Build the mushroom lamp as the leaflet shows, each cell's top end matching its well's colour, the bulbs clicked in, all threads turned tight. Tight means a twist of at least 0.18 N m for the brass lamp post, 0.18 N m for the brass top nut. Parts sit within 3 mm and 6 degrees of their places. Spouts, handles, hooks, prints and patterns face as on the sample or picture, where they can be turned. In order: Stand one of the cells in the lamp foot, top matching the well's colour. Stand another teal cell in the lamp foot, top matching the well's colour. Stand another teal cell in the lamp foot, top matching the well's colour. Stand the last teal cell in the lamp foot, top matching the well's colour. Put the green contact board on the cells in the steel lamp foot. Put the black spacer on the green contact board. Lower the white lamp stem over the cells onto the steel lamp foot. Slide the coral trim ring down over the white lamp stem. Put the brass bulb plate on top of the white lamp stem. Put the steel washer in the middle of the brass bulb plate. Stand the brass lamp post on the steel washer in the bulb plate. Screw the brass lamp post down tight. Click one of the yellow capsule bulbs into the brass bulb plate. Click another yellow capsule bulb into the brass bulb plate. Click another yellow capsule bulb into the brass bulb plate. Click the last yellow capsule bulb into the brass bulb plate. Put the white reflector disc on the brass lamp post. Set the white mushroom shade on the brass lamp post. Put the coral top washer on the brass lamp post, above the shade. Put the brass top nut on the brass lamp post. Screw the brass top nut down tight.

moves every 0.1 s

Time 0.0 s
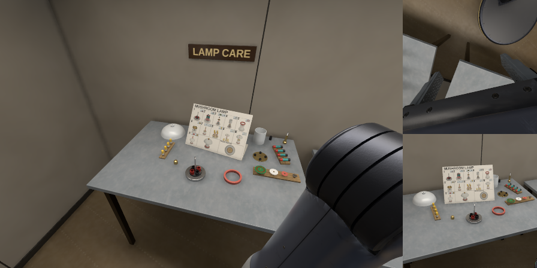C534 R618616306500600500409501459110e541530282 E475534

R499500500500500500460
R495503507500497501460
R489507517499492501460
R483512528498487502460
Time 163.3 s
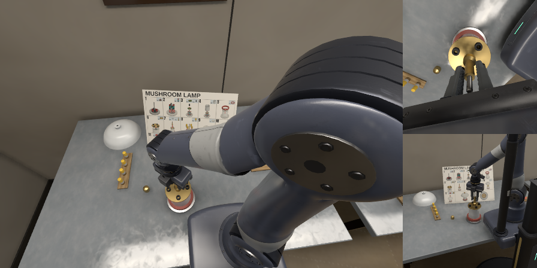C552 R477644311500600500587500451024e524523277 E493553

R501499500500487500500
hold
hold
R501500500500501500476
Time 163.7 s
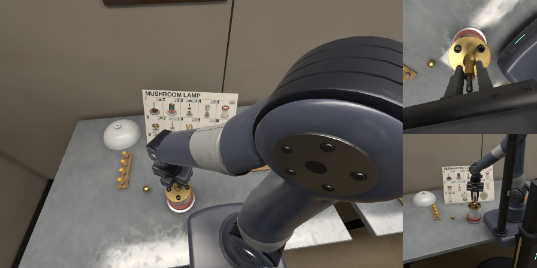C552 R477644311500600500592500462024e524523277 E493553

hold
hold
hold
R501500500500504500500
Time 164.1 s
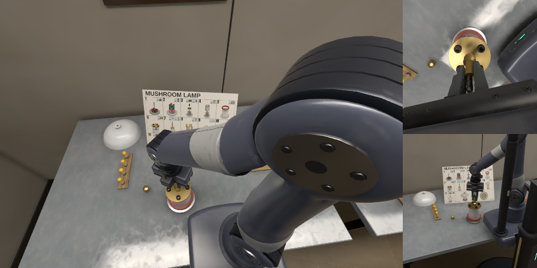C552 R477644311500600500592500461015e524523277 E493553

R501500500500524500500
R501500500500545500500
R501500500500555500500
R501500500500558500500
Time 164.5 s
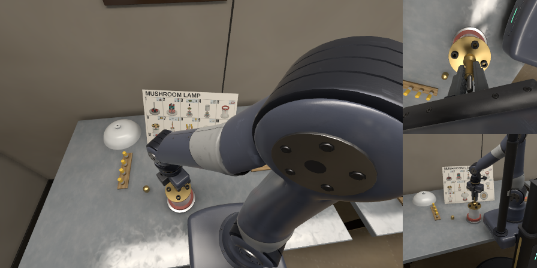C552 R477644311500600500558500419015e524523277 E493553

R501500500500559500500
R501500500500559500500
R501500500500557500500
R501500500500557499500
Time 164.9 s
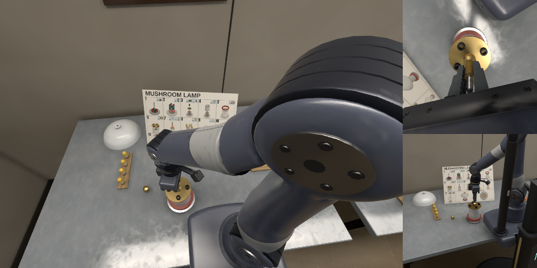C552 R477644311500600500475500403015e524523277 E493553

R501500500500558499500
R501500499500557500500
R501500499500558500500
R501500499500558499500
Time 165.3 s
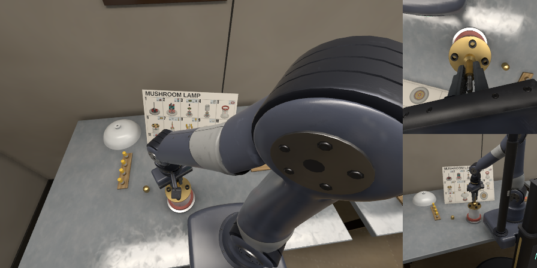C552 R477644311499600500410499457015e524523277 E493553

R501500499500558499500
R501500499500558500500
R501500499500558500500
R501500499500558499500
